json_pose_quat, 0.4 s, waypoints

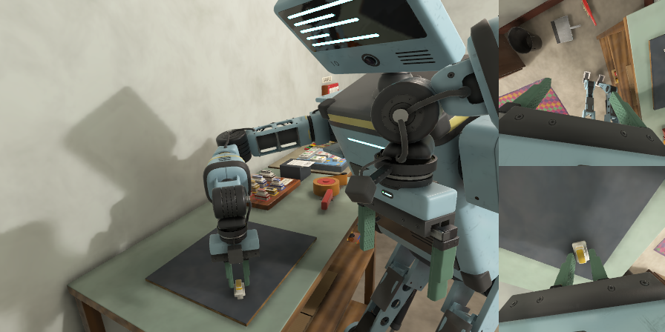R 479 -84 49, 0 1 -100, -96 28 0, 27. L 345 259 267, 0 0 -100, 0 -100 0, 110. Base. Camera 645 541 539, -32 -90 -30, -93 36 -9
{"right": {"position": [0.479, -0.084, 0.049], "rotation": [0.001, -0.602, 0.799, 0.003], "gripper": 0.027}, "left": {"position": [0.345, 0.259, 0.267], "rotation": [0.001, 1.000, 0.001, 0.001], "gripper": 0.110}, "base": [0.000, 0.000, 0.000]}

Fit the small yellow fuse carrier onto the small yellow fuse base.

{"right": {"position": [0.479, -0.084, 0.041]}}
